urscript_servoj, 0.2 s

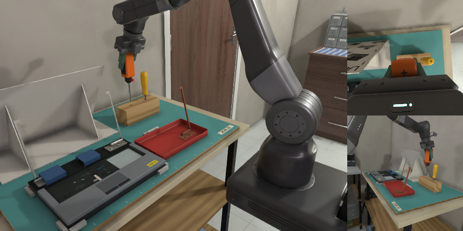R joints -8 38 67 -4 52 10, 715 17 1055, 39 0 -92, 0 -100 0, 42. Torso joints 449. Base. Camera -119 666 1325, 60 -67 -43, -75 -67 -1
servoj([-0.1458, 0.6645, 1.1663, -0.0764, 0.9132, 0.1823])
rq_move(158)
set_torso([0.449])
set_base([0.000, 0.000, 0.0000])

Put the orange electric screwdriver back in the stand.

servoj([-0.1476, 0.6672, 1.1784, -0.0782, 0.8983, 0.1860])
rq_move(181)
